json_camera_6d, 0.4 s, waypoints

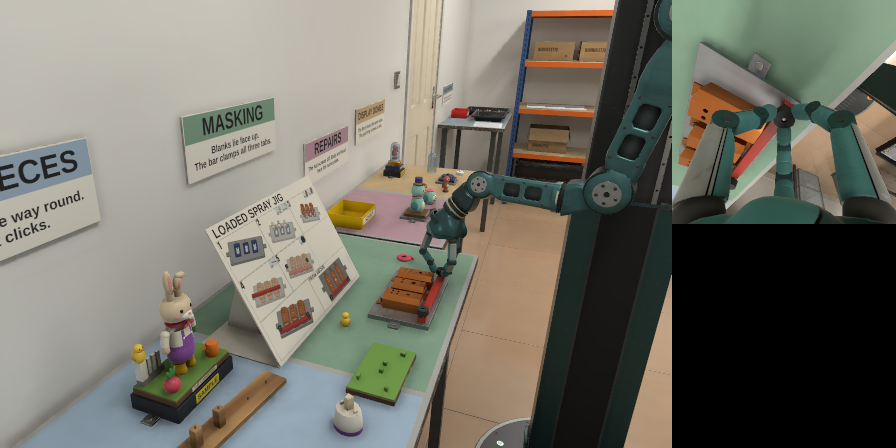R 271 115 1259, -4 94 33, 94 15 -30, 20, tips 0 -18 152, 17 10 151, -15 9 151. Base. Camera 601, 0 -93 -36
{"arm": {"position": [0.271, 0.115, 1.259], "rotation": [0.333, -0.297, 0.895, 0.942, 0.148, -0.301], "gripper": 0.020, "thumb": [0.000, -0.018, 0.152], "index": [0.017, 0.010, 0.151], "middle": [-0.015, 0.009, 0.151]}, "base": [0.000, 0.000, 0.000]}

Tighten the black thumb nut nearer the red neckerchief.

{"arm": {"position": [0.272, 0.115, 1.259], "rotation": [0.344, -0.296, 0.891, 0.938, 0.151, -0.313], "gripper": 0.023, "thumb": [0.000, -0.019, 0.152], "index": [0.018, 0.010, 0.151], "middle": [-0.017, 0.010, 0.151]}, "base": [0.000, 0.000, 0.000]}
